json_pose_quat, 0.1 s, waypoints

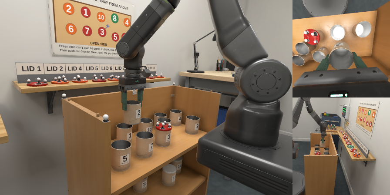R 471 121 195, 0 -1 -100, 5 100 -1, 70. Base. Camera -37 589 390, 66 -72 -22, -73 -68 4
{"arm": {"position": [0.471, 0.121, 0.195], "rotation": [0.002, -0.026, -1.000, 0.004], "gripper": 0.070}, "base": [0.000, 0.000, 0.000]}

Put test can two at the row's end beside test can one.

{"arm": {"position": [0.518, 0.205, 0.179], "rotation": [-0.001, -0.021, -1.000, 0.000], "gripper": 0.063}}
